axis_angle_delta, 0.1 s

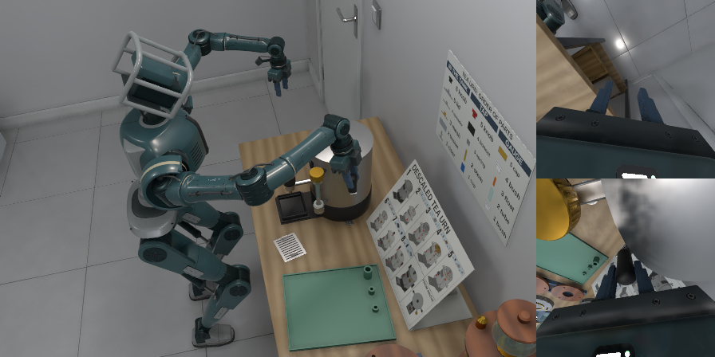R 595 -271 252, 19 -15 -97, 64 77 1, 30. L 488 418 132, 1 0 -100, 65 76 1, 44. Base. Camera 287 -1345 1432, 3 70 -71, 98 -16 -11

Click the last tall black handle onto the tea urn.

right position: 0.1 -0.1 -0.1; rotation: 0.57 0.82 0.00 0.5; gripper: 1.7
left position: 0.2 -0.1 -0.1; rotation: 0.31 0.95 -0.02 0.2
base: 0.0 0.0 0.0
